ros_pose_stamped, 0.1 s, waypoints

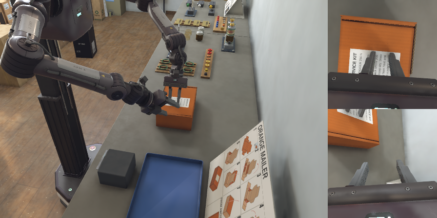R 571 -235 186, 62 47 -63, 71 0 70, 60. L 562 -61 99, 1 -42 -91, -100 0 -1, 28. Base. Camera 688 -1071 851, -13 77 -62, 98 18 1
right_pose: {position: {x: 0.5708, y: -0.2348, z: 0.1864}, orientation: {x: 0.570, y: 0.699, z: 0.421, w: 0.101}}
right_gripper: {position: 0.0601}
left_pose: {position: {x: 0.5616, y: -0.0609, z: 0.0991}, orientation: {x: 0.690, y: -0.691, z: 0.155, w: 0.150}}
left_gripper: {position: 0.0285}
base: {forward: 0.0000, left: 0.0000, turn_left: 0.000}

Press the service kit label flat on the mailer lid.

right_pose: {position: {x: 0.5706, y: -0.2341, z: 0.1865}, orientation: {x: 0.570, y: 0.699, z: 0.421, w: 0.101}}
left_pose: {position: {x: 0.5572, y: -0.0589, z: 0.0902}, orientation: {x: 0.690, y: -0.692, z: 0.157, w: 0.146}}
base: {forward: 0.0007, left: -0.0001, turn_left: 0.000}
